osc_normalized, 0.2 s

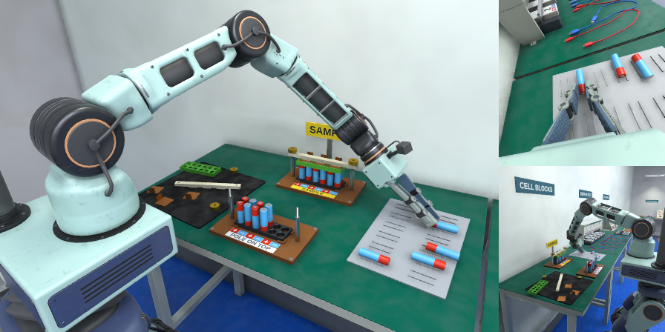R 604 -402 812, 3 -74 -67, -100 -3 0, 16. Base. Camera -180 -523 1300, 68 59 -44, 63 -78 -6

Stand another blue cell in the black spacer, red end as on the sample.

[-0.003, 0.004, 0.054, 0.026, 0.002, -0.001, 1.00, 0.000, 0.000, 0.000]
